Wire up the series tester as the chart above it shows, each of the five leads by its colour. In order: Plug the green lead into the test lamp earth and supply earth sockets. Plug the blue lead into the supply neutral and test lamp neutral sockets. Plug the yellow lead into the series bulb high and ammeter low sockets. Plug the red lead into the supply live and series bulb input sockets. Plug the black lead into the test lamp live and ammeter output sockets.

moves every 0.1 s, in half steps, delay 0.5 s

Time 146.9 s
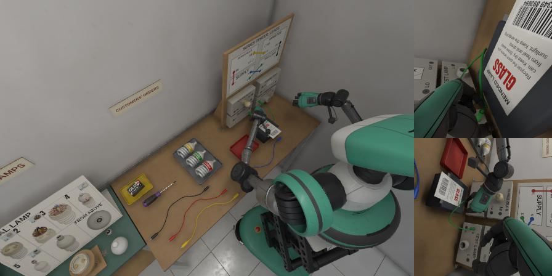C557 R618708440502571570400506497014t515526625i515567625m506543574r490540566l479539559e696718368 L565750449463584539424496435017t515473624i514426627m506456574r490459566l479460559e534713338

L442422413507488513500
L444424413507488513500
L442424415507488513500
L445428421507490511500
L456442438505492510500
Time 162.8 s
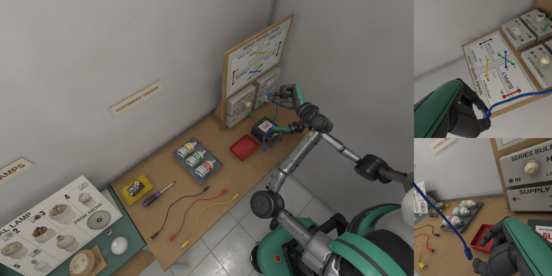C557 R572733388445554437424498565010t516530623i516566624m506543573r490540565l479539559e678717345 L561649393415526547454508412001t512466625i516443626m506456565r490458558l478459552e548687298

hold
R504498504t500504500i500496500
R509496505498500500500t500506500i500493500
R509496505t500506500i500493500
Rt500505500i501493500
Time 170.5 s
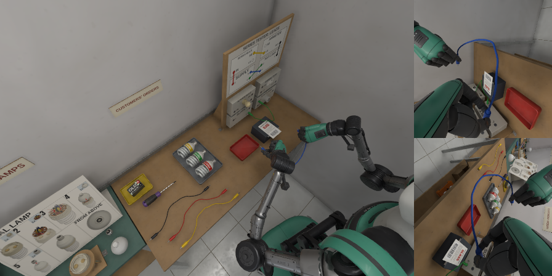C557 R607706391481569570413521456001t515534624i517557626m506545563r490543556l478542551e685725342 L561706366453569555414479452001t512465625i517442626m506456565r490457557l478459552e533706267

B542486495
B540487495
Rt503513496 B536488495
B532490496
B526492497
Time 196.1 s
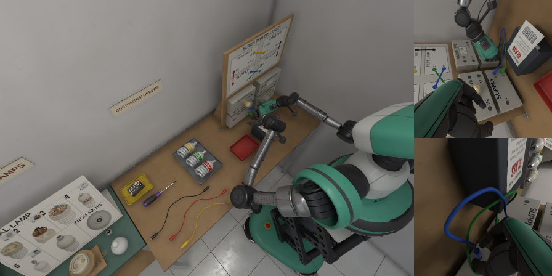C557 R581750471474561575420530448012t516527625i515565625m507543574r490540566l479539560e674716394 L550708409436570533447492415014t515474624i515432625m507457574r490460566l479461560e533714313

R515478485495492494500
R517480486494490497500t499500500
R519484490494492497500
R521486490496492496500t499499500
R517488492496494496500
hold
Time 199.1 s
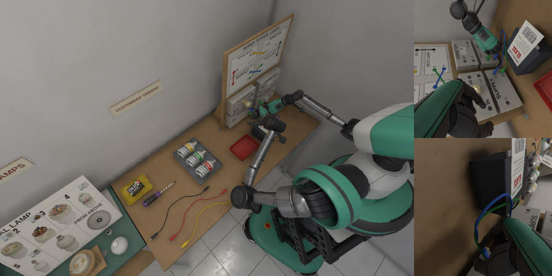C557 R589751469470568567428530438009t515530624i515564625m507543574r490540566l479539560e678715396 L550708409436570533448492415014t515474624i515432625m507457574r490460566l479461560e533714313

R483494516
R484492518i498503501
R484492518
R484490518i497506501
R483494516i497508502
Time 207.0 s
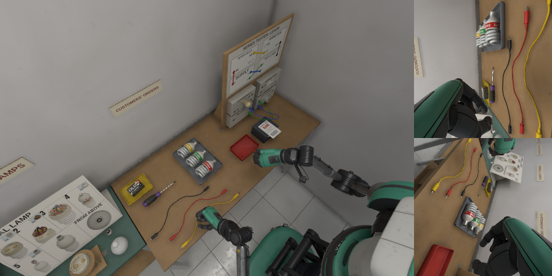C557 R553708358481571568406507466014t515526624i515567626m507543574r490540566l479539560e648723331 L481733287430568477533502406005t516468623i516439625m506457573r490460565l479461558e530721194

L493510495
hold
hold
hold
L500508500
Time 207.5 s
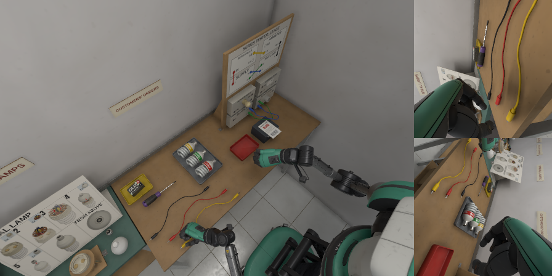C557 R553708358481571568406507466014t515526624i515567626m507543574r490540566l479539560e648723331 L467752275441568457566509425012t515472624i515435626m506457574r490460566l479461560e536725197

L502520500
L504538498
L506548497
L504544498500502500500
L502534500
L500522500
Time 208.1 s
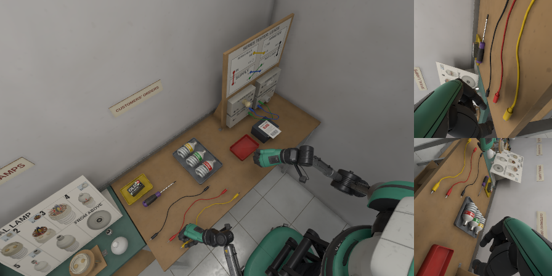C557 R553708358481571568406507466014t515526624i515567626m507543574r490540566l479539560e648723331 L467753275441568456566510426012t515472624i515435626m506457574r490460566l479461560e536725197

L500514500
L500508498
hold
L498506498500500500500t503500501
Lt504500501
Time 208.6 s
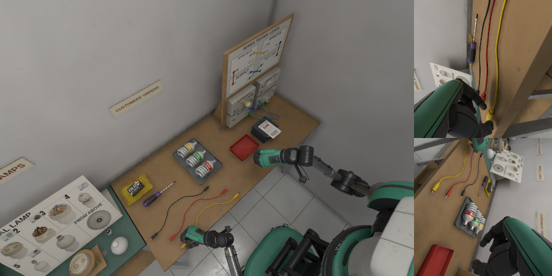C557 R553708358481571568406507466014t515526624i515567626m507543574r490540566l479539560e648723331 L467763275441568457566509425012t515472624i515435626m506457574r490460566l479461559e538726197

Lt505501501
Rt500496501i500504500 Lt503494500i500505500
L498508498
Rt500497500 Lt503494500i500506500
Lt504494500i501506500
Lt504494500i501507500
Lt504493500i501508499
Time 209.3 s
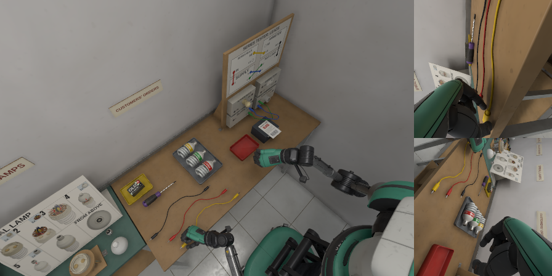C557 R554708358481571568406507466014t515526624i515567626m507543574r490540566l479539560e648723331 L468764275441568457566510425011t512472624i515435626m506457574r490460566l479461559e538727197

Lt504497499i501505498
Lt505492497i502510496m500500499r500500499l500500499
Lt505486495i503515494m500500497r500500497l500500497
Lt505484495i503517494l501500497
Li503517494m500500497r500500497
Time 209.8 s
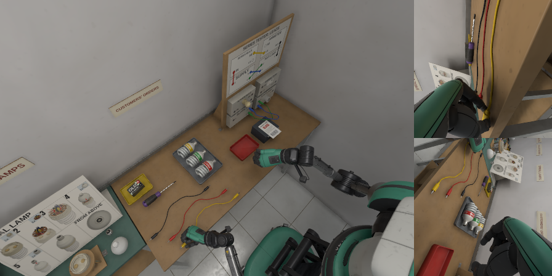C557 R554708358481571568406507466020t515523624i515571626m507544575r490540566l479539560e648723331 L467764275440568457566510425002t511466625i516441627m506457574r490460566l479461559e538727197

Lm500500497r500500497l501499498
Lm500500497l501499498
Lm500500497r500500497l500500498
R498500500498502500500 L500498498m500500497l500500498
R494502501494502501500 L500484498m500500497r500499497l500500498
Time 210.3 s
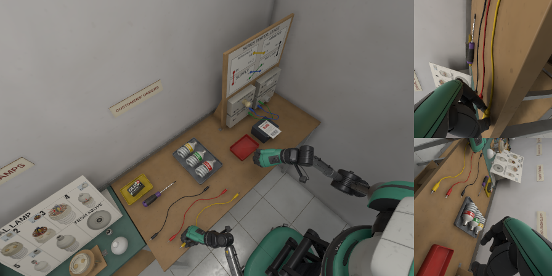C557 R553708358481571568406507466020t515522624i515571626m507544575r490540566l479539560e648723331 L467764275440568457565510425000t512465624i516443626m506457571r490460562l479461556e538727197

R488506499486506503500 L506458503498504500500e487492493
R482508498478512506500 L517424512498508504500t502489497i501512496m500500497r499499498l500499498e483488492
R478512498470516507500 L535404531499518508500t502493498i501508497m500499498r499499499
R474514498467518507500 L555398549499528514500
R472516499465518507500 L570398564500536518500t502491498i501510497r500499500
R472516499465518509500 L574398567498540518500t502489497i501511497
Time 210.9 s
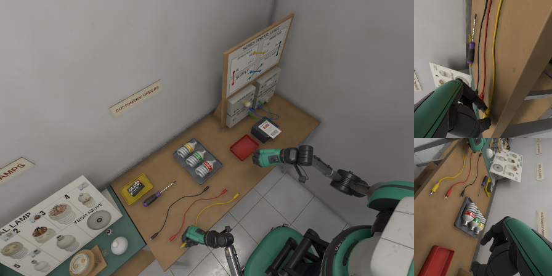C557 R552708358482574565405505468020t515522624i515571626m507544575r490540566l479539560e647723331 L468761275440568457565510425000t513465624i517443626m506456566r490459558l479460553e538726196

R472516499465518509500 L574400567498540518500t502487496i502512496r500499499l500499500
R472518499463518509500 L574400565498538518500t502486496i502514495m500500499
R472516499463518507500e482498498 L574400567499534516500t502484495i502515494e477492538
R474516500465520507500e493494507 L572400568499532516500i503515494
R474516500465520507500e499492516 L570400568499532514500
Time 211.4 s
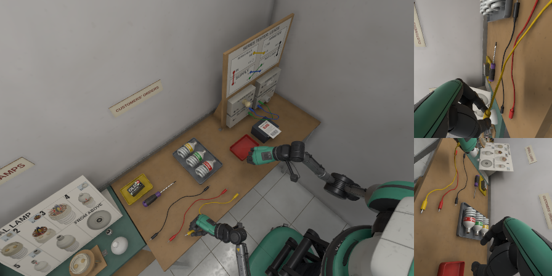C557 R546712357485588544402492483020t515522624i515571626m507544575r490540566l479539560e638724327 L480736288424559473543515411002t513466625i516443626m506455564r490458557l478459551e534724196

R472518499465518509500e494496505 L571402570499532514500t503486496i502513495
R474520498465518509500e494498501 L570400568499530514500t504484495i501514494
R474518500465520509500e496496502 L570400568499530514500
R474518500463520509500e501496508 L568400566499530514500t505484495
R474518500463518509500e503496510 L562400567499530514500
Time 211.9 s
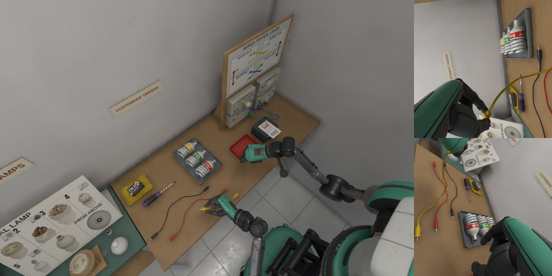C557 R539717356484597517401483503020t515522624i515571626m507544575r490540566l479539560e634724326 L498710306412547497513518402001t511465624i517444626m506455563r490457556l478458551e529722207

R474520498465518509500e498500500 L542404560499526512500
R474520498465518507500e498498500 L515412553499522510500
R474520498465520507500e498500498 L490422539499518508500
R474520498465520509500e498502496 L473434529501516506500
R474522496463520509500e502502498 L464442523500512504500
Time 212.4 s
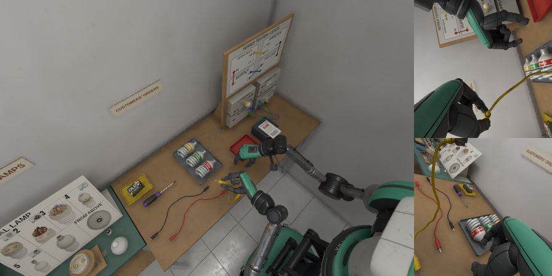C557 R532722355477597488405481524020t515522624i515571626m507544575r490540566l479539560e633723327 L514685324409536520485517403001t511466624i516444625m506455563r490457556l478458551e526717228

R474522498463518509500e497502494 L462446520500510504500
R474520498465518507500e498502496 L462448520500508504500
R476522496465518507500e500502496 L462450520500508504500
R476520496467518507500e502502498 L461450518500508504500
R478520498467518509500e504500500 L461450518500508504500t504486496i502512496
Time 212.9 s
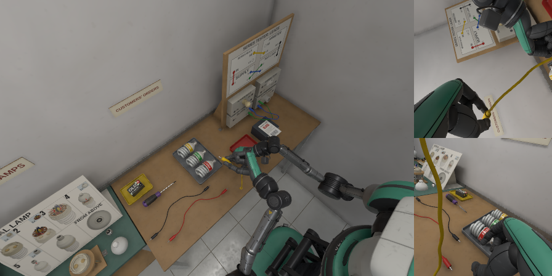C557 R525727353467587464412485545020t515522624i515571626m507544575r490540566l479539560e632723327 L513666335411530534469515406001t511466624i516444625m506455563r490457556l478458551e521707239

R482516498472514507500e502502500 L467458515500508504500t504484495i502513495
R488512499482510504500e500502498 L475466512t504485495i502512496
R492506499490506503500 L486480505500504502500t504484495i502514495
Lt504489497i502510497
L500498500t503492498i501507498
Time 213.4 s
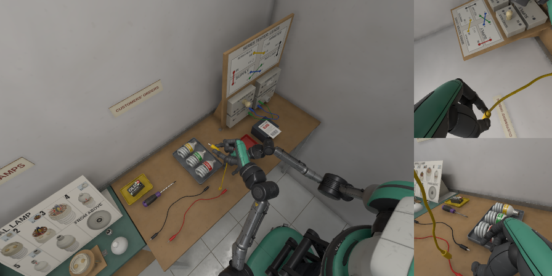C557 R518731352455570445420496561020t515522624i515571626m507544575r490540566l479539560e632723326 L503654340412528540463513408001t511466624i516444626m506455563r490457556l478458551e516699242

Lm500500501r500500501
Lm500500502l501501501
hold
hold
hold
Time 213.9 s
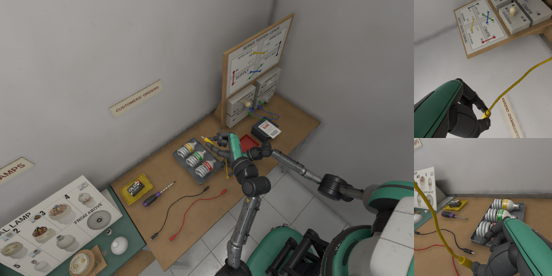C557 R516733352450564441424500565020t515522624i515571626m507544575r490540566l479539560e632724326 L499649341413526542460513409001t512465624i516443626m506455563r490457556l478458551e515695242

hold
hold
hold
hold
hold
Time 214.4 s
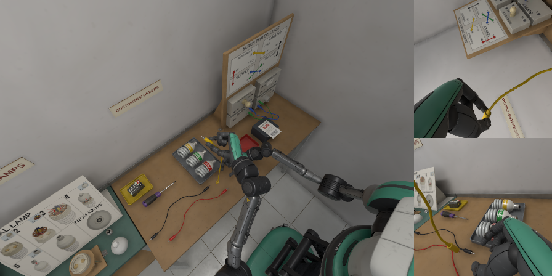C557 R516733352450564441424500565020t515522624i515571626m507544575r490540566l479539560e632724326 L500649342413526542460513409001t512465624i516443626m506455565r490457557l479459552e515695243

hold
hold
hold
hold
hold
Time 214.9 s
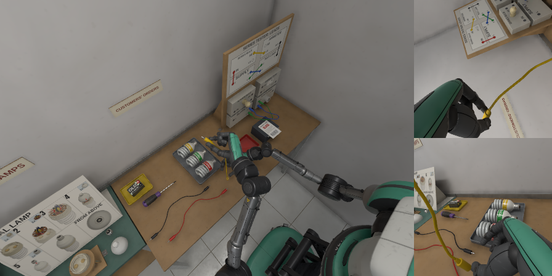C557 R516733352450564441424500565020t515522624i515571626m507544575r490540566l479539560e632724326 L500649342413526542460513409001t512465624i516443626m506455565r490457557l479459552e515695243

hold
hold
hold
hold
hold
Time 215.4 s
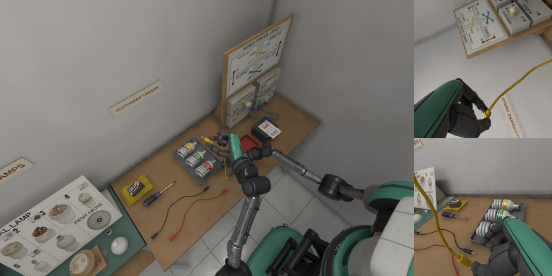C557 R516733352450564441424500565020t515522624i515571626m507544575r490540566l479539560e632724326 L500649342413526542460513409001t512465624i516443626m506455565r490457557l479459552e515695243

hold
Lt501492498i502508498r500501501
hold
hold
hold
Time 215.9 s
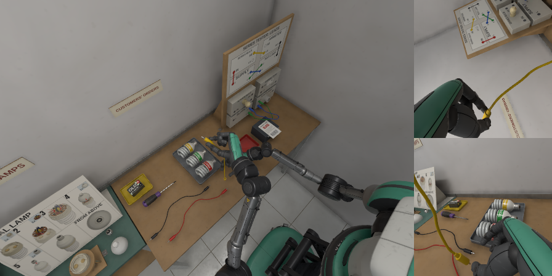C557 R516733352450564441424500565020t515522624i515571626m507544575r490540566l479539560e632724326 L500649342413526542460513409001t512465624i516443626m506455565r490457557l479459552e515695243

hold
hold
hold
hold
hold
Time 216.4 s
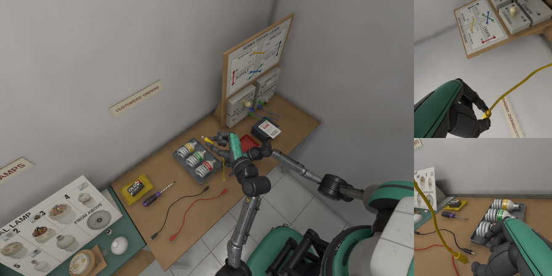C557 R516733352450564441424500565020t515522624i515571626m507544575r490540566l479539560e632724326 L500649342413526542460513409001t512465624i517443626m506455565r490458558l479459552e515695243

hold
hold
hold
hold
hold
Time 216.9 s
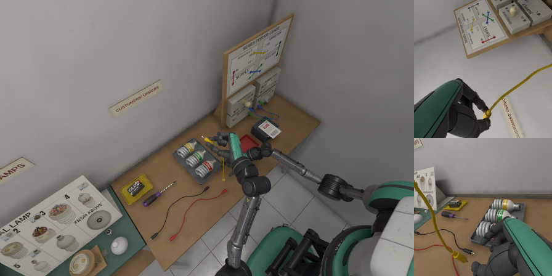C557 R516733352450564441424500565020t515522624i515571626m507544575r490540566l479539560e632724326 L500649342413526542460513409001t512465624i517443626m506455565r490458558l479459552e515695243

hold
hold
R499498494506500497500t500502500i500497500
R497496488513502493500t501506499i501493499m500500499r500500499l500500499
R492494479527502485500t500502500i500498500r500500501l501500500
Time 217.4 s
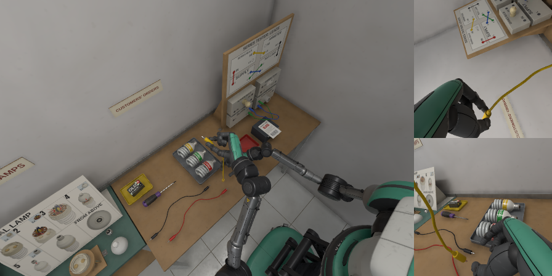C557 R516733352450564441424500565020t515522624i515571626m507544575r490540566l479539560e632724326 L500649342413526542460513409001t512465624i517443626m506455565r490458558l479459552e515695243

R489492473536502481500r500500501
R487492465542502478500m500500501 Lt503492498i500508497
R485494463542502478500e483486512
R478498462535502483500e481482516
R474508462525502488500e479484510
R477512468513500493500e482492502
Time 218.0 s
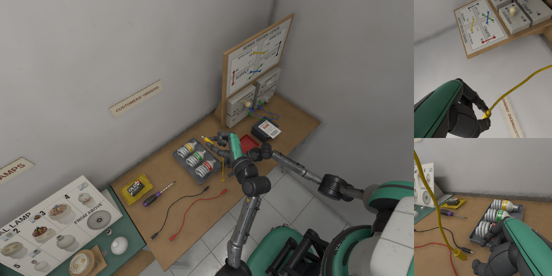C557 R515732349454574451424497565015t515526624i515567625m507543574r490540566l479539559e631723326 L500649342413526542460513409001t512465624i517443626m506455565r490458558l479459552e515695243

R484510479e488494503
R493506493e496496504
R498502498
R500498500
hold
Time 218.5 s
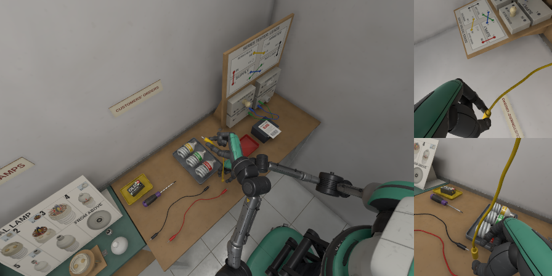C557 R511734341466591476424489565016t515525624i515569626m507543575r490540567l479539560e626720328 L500649342413526542460513409002t512466625i516443626m506455565r490458558l479459552e515695243

hold
hold
R509492509
R518482518
R533468535
R542458544 Lt501491498
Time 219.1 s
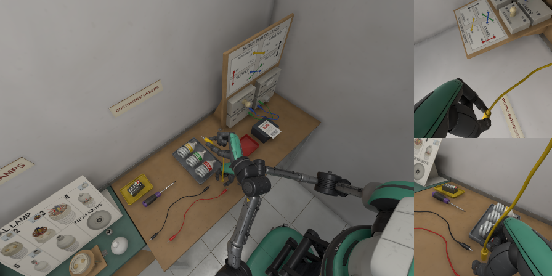C557 R509734340467591476424489564016t515525624i515569626m507543575r490540567l479539560e626719329 L500649342413526542460513409002t512466625i516443626m506455565r490458558l479459552e515695243

R540462545
R527472532
R513486515
hold
hold
hold
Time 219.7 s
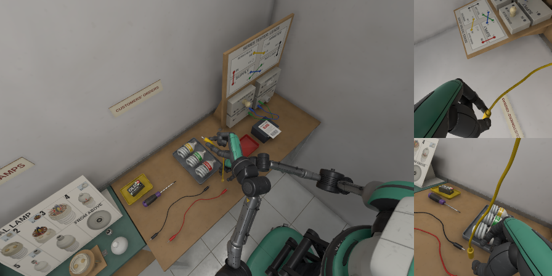C557 R516728347466591476424489564016t515525624i515569626m507543575r490540567l479539560e631718333 L500649342413526542459513409002t512466625i516443626m506455565r490458558l479459552e515695243

hold
R498508496496500502500
R491516491493500507500
R480532482485498511500
R471538473483498516500
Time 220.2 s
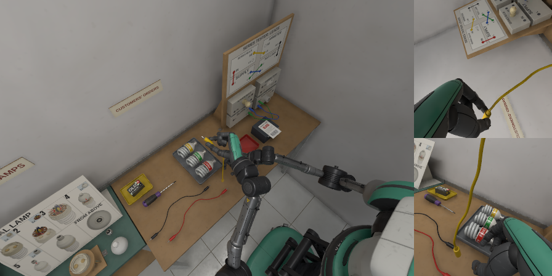C557 R518725350467591476424489564016t515525624i515569626m507543575r490540567l479539560e632717334 L500649342413526542460513409001t512465625i516443626m506455565r490458558l479459552e515695243

R471536469485498511500
R473524470
R480512476498500502500
R486506483
R493502493
hold
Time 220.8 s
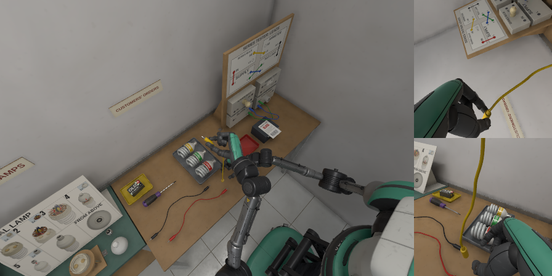C557 R514732345460585467424489564016t515525624i515569626m507543575r490540567l479539560e632721330 L500649342413526542460513409001t512465625i516443626m506455565r490458558l479459552e515695243

hold
hold
R509492509
R520484520
R536474539
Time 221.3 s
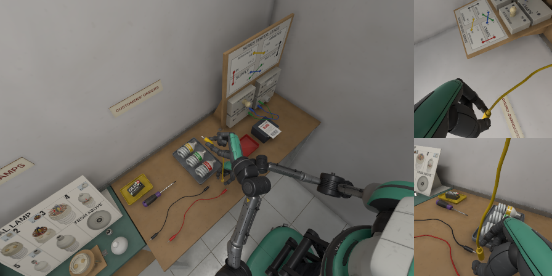C557 R510734341459584465424489564016t515525624i515569626m507543575r490540567l479539560e629721328 L500649342413526542460513409001t512465625i516443626m506455565r490458558l479459552e515695243

R545468548
R540470546
R529478531
R513488515
hold
hold
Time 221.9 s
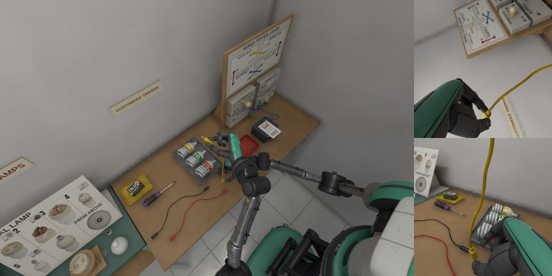C557 R515731346459584466424489565016t515525624i515569626m507543575r490540567l479539560e634720331 L499649342413526542460513409001t512465625i516443626m506455565r490458558l479459552e515695243

hold
hold
R493504487498500504500
R485510471499498508500
R474516454499498510500
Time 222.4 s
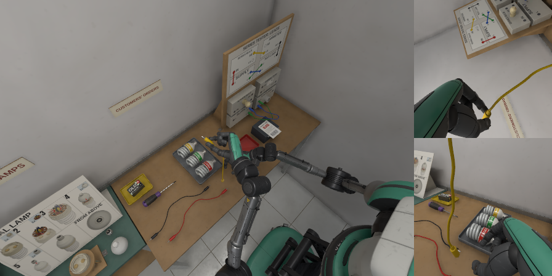C557 R519727352459584466424489564016t515525624i515569626m507543575r490540567l479539560e636719333 L500649342413526542460513409001t512465625i516443626m506455565r490458558l479459552e515695243

R467518449501500510500
R468514455499500508500
R477508472
R489504487
hold
hold
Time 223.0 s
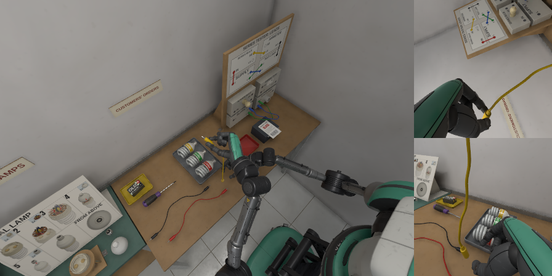C557 R515730344454581465425485564016t515525624i515569626m507543575r490540567l479539560e635722329 L500649342413526542460513409001t512465625i516443626m506455565r490458558l479459552e515695243

hold
hold
R500500500t500505500i500494500
R500502500496500500500
Ri500493500
Rt500504500i501493500
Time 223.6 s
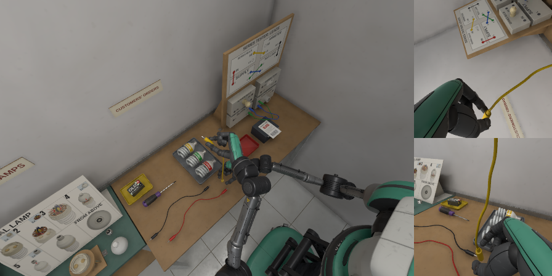C557 R512731340453580464425484564016t515525624i515569626m507543575r490540567l479539560e633723327 L500649342413526542460513409001t512465625i516443626m506455565r490458558l479459552e515695243

Ri501494500
Rt500504500i501493500
Rt500504500i501493500
Rt500502499i501496498r500500499
Rt500508497i501491496m500500498r500500498l500500498
Rt501514495i502487494m500500497r500500497l500500497
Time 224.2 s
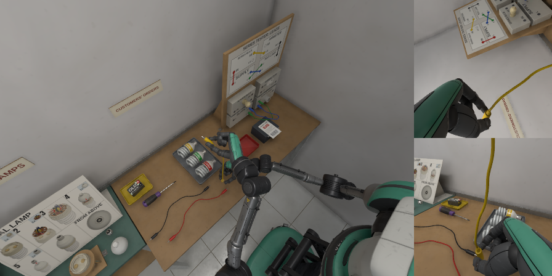C557 R512731340452580463425485564005t515531624i516558626m507543575r490540567l479539560e633723327 L500649342413526542460513409001t512465625i516443626m506455565r490458558l479459552e515695243

R500498498t501515496i502487495m500500497r500500497
Rt502514496m500500497r500500497l501500497
Ri502487495m500500497r500500497
R500498500502498500500m500500497r500500497l501500498 L500500498
R506494501508494497500m500500497r500500497l500500498 L502504496
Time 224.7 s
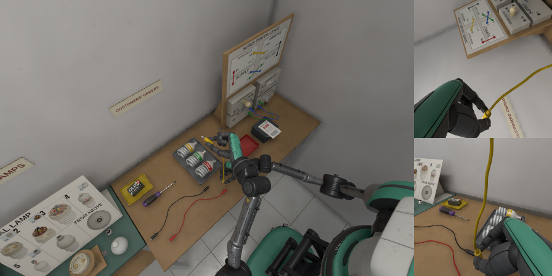C557 R512731340452580463425485564002t515533624i516555625m507544573r490540565l479539558e633723327 L500649342413526542460513409001t512465625i516443626m506455565r490458558l479459552e515695243

R512490505516488497500 L503510492496502498500
R525480508528478495500m500500497r500501497l500501498 L505522486492504497500
R533474511537470493500 L508532477488506495500
R539468512543464492500m500500497 L509544469485508493500
R541468512545464492500m500500497r499501499l500501499 L510550461481510492500
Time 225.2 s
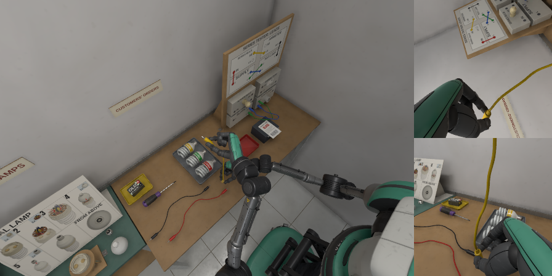C557 R512731340454581463424484563001t515533624i516555625m507544568r491540560l479539554e633723327 L500649341413526542460513409001t512465625i516443626m506455565r490458558l479459552e515695242

R541470510545462492500 L510556459479512490500
R539470510545462492500m500501498r499501499 L512558459479512490500t502490496i502509497r500499499
R539470510545462492500 L512562461479512492500t502488496i502511497m500500499
R541470508545464492500 L513564463479512492500t502487496i502512496r500499498l500499499
R539472506545464492500r500502499l500501499 L513564465479510492500t503486496i502514495m500500498
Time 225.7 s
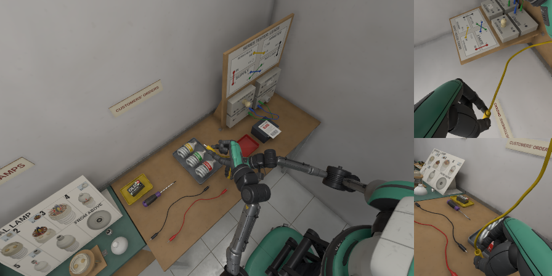C557 R520725344465592481410473535002t515533624i516555625m507544564r490541557l479540552e639717337 L502659335417535544455505411001t512465625i516443626m506455565r490458558l479459552e513698236

R537476505545464490500 L513564467479510490500t503485495i502515494
R537476505545464490500 L511566471481510490500t503486495i502513495
R536476503543464490500 L510568473481510492500t503484495i502514495e509522467
R534476503543462492500 L510568475481510492500t503489497i502510497
R534478503545462492500 L512568475481510494500t503492498i501507498
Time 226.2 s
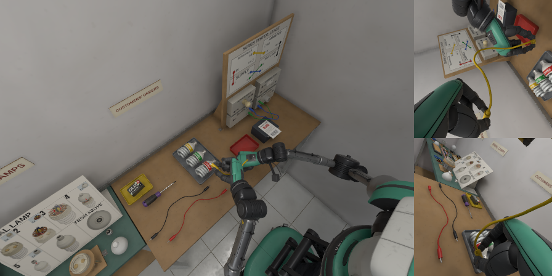C557 R531718347473596510404474494002t515533624i516555625m507545562r490542556l478541551e645709346 L505675326425548545446493416001t511465624i516443626m506455564r490457557l478458551e512703225

R534480503545464492500 L512568475483508493500m500500501r500500501
R534478501545464492500 L512566477483508493500m500500502l500501501
R534480501545464492500 L508556479485508491500
R532480503543466492500 L507546483487508493500
R526486504533474493500 L505532489492504497500
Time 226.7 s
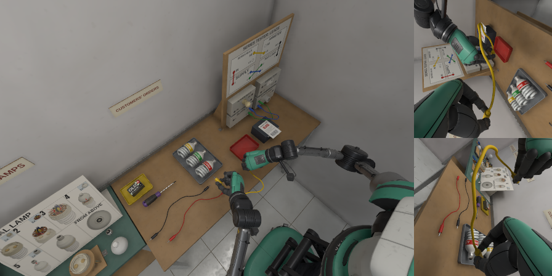C557 R539713349472588538410491457002t515533624i516555625m507545562r490543556l478542551e651701351 L508692319433560543438485423001t512465624i517443626m507455563r490457556l478458551e514707217

R518490502522482494500 L503520494494502499500
R508494501512490497500 L502508498
R502496500
hold
hold
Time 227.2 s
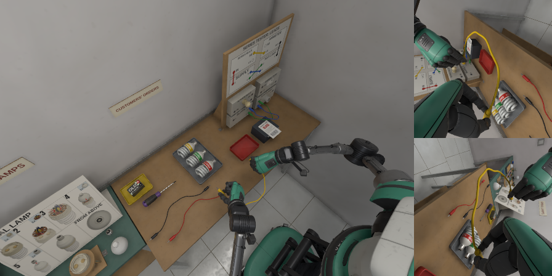C557 R547707351463571560426516435002t515533624i516555625m507545562r490543556l478542551e658694355 L511705314439568540432480429001t512465624i517443626m507455565r490457557l478459552e515709210

hold
Re493522491
R500500500e484552475
Re474572462
Re468576455
Re463574449
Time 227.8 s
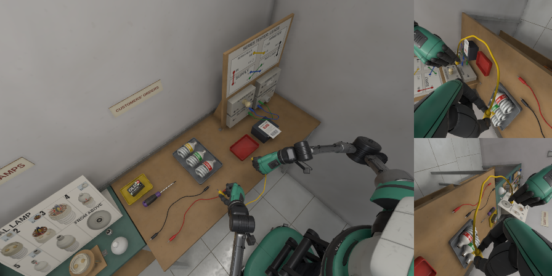C557 R548707351462569562429521433002t515533624i516555625m507545562r490543556l478542551e659693355 L511707313439569539432479430001t512465624i517443626m507455565r490457557l478459552e516710210

R502500500e458572442
Re452568436
Re447562431
R500500500e443556427
R500500500t503514495e441546423
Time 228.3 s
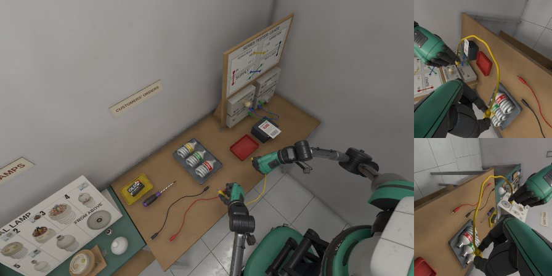C557 R548707351461569561429520432002t515533624i516555625m507545562r490543556l478542551e653709346 L511707314439569539432479430001t512465624i517443626m507455565r490457557l478459552e516710210

R500502500500502498500e452532440
Re475514468
hold
R502498500500500500500
hold
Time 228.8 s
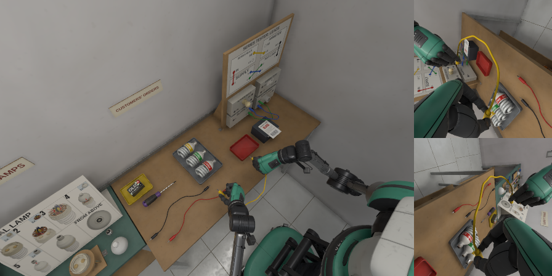C557 R548707351461569561429520432002t515533624i516555625m507545562r490543556l478542551e641724328 L511707314439569539432479430001t512465624i517443626m507455565r490457557l478459552e516710210

hold
B501499499
B505494494
B511487486
B519478477
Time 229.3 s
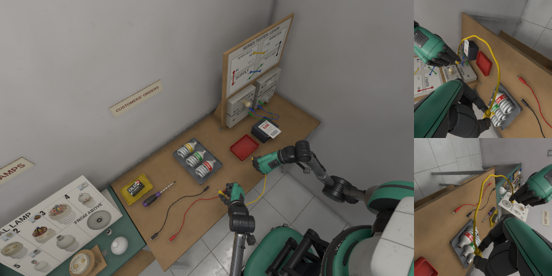C557 R548707351462569561429521433002t516533624i516555625m507545562r490543556l478542551e637726324 L511707314439569539432479430001t512465624i517443626m507455565r490457557l478459552e516709210

B526470470
B531462463
B535457458
Rt500514496 B538453453
R502498500 B540450451
